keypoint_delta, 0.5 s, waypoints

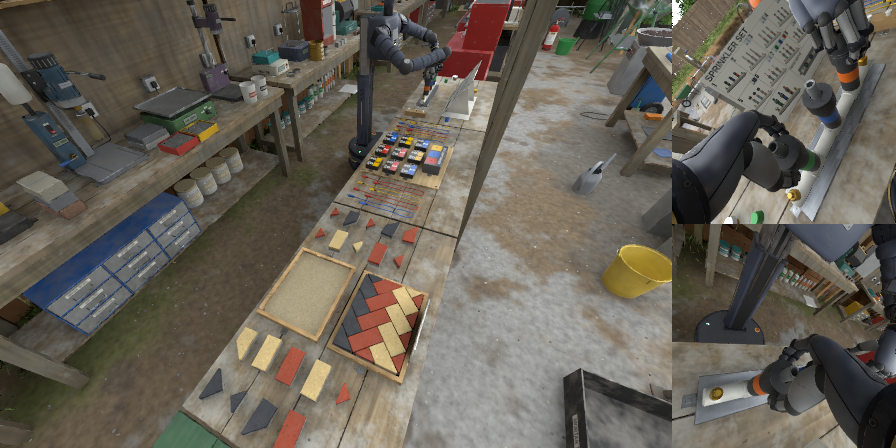R 657 796 2253, 0 100 0, -47 0 88, 53, tips 15 13 124, 24 81 126, 6 81 126, -10 41 66, -22 39 59. L 756 798 2451, -1 100 0, -52 0 85, 54, tips 15 -12 124, 23 -81 126, 6 -81 126, -10 -40 66, -22 -39 59. Base. Camera 959, -4 72 69, 100 5 0

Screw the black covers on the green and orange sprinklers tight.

R500500500504501523498501475t500508499i500495499m500493498r500500499l500500500 L500499499502501475505500524t499496500i500506500m500507499r500499501l500500500 B500500500
